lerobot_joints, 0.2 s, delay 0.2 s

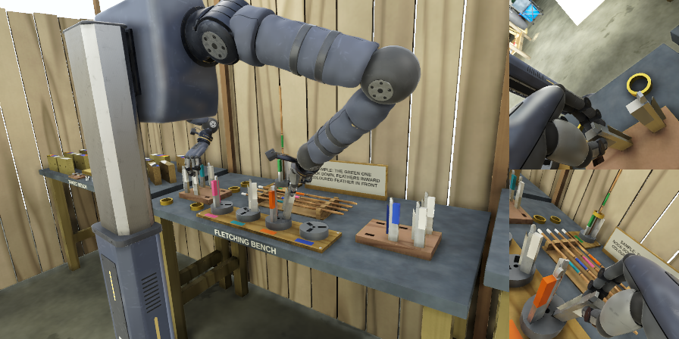R joints 35 69 -94 120 -46 -18 112, 352 -160 907, 14 37 -92, 78 53 33, 6, tips 15 36 124, 23 57 125, 6 57 125, -10 43 56, -22 41 51. L joints 70 55 -109 79 102 -86 -155, 382 393 884, 0 0 -100, 100 7 0, 10, tips 15 -34 124, 24 -59 125, 7 -59 125, -10 -41 66, -22 -39 60. Torso joints 842. Base. Camera -421 -744 1221, 70 67 -24, 68 -73 -6
{"right_j1.pos": 35.3, "right_j2.pos": 69.2, "right_j3.pos": -93.9, "right_j4.pos": 120.4, "right_j5.pos": -46.4, "right_j6.pos": -18.2, "right_j7.pos": 111.6, "right_grip.pos": 6, "right_thumb_x.pos": 15.2, "right_thumb_y.pos": 36.4, "right_thumb_z.pos": 123.7, "right_index_x.pos": 22.6, "right_index_y.pos": 57.5, "right_index_z.pos": 124.8, "right_middle_x.pos": 6.3, "right_middle_y.pos": 57.2, "right_middle_z.pos": 124.8, "right_ring_x.pos": -10.2, "right_ring_y.pos": 43.0, "right_ring_z.pos": 56.2, "right_little_x.pos": -21.7, "right_little_y.pos": 41.5, "right_little_z.pos": 50.8, "left_j1.pos": 69.8, "left_j2.pos": 55.0, "left_j3.pos": -108.7, "left_j4.pos": 79.2, "left_j5.pos": 102.3, "left_j6.pos": -86.2, "left_j7.pos": -154.8, "left_grip.pos": 10, "left_thumb_x.pos": 15.2, "left_thumb_y.pos": -34.1, "left_thumb_z.pos": 124.4, "left_index_x.pos": 24.2, "left_index_y.pos": -59.3, "left_index_z.pos": 125.3, "left_middle_x.pos": 6.8, "left_middle_y.pos": -58.9, "left_middle_z.pos": 125.1, "left_ring_x.pos": -10.1, "left_ring_y.pos": -40.7, "left_ring_z.pos": 65.6, "left_little_x.pos": -21.7, "left_little_y.pos": -38.8, "left_little_z.pos": 59.5, "t1.pos": 841.7, "forward.pos": 0.0, "left.pos": 0.0, "turn_left.pos": 0.0}

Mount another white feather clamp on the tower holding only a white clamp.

{"right_j1.pos": 63.2, "right_j2.pos": 60.6, "right_j3.pos": -116.4, "right_j4.pos": 123.1, "right_j5.pos": -4.2, "right_j6.pos": -29.5, "right_j7.pos": 84.5, "right_grip.pos": 0, "right_thumb_x.pos": 18.2, "right_thumb_y.pos": 59.3, "right_thumb_z.pos": 113.8, "right_index_x.pos": 21.6, "right_index_y.pos": 45.8, "right_index_z.pos": 120.1, "right_middle_x.pos": 5.5, "right_middle_y.pos": 45.7, "right_middle_z.pos": 119.3, "right_ring_x.pos": -10.6, "right_ring_y.pos": 42.4, "right_ring_z.pos": 55.8, "right_little_x.pos": -21.3, "right_little_y.pos": 41.5, "right_little_z.pos": 50.7, "left_j1.pos": 69.9, "left_j2.pos": 55.2, "left_j3.pos": -108.7, "left_j4.pos": 79.3, "left_j5.pos": 102.3, "left_j6.pos": -86.2, "left_j7.pos": -154.7, "left_grip.pos": 0, "left_thumb_x.pos": 16.6, "left_thumb_y.pos": -52.0, "left_thumb_z.pos": 117.9, "left_index_x.pos": 22.3, "left_index_y.pos": -51.0, "left_index_z.pos": 122.7, "left_middle_x.pos": 5.5, "left_middle_y.pos": -50.7, "left_middle_z.pos": 121.6, "left_ring_x.pos": -10.1, "left_ring_y.pos": -40.7, "left_ring_z.pos": 63.1, "left_little_x.pos": -20.7, "left_little_y.pos": -39.8, "left_little_z.pos": 57.5, "t1.pos": 841.5, "forward.pos": 0.0, "left.pos": 0.0, "turn_left.pos": 0.0}
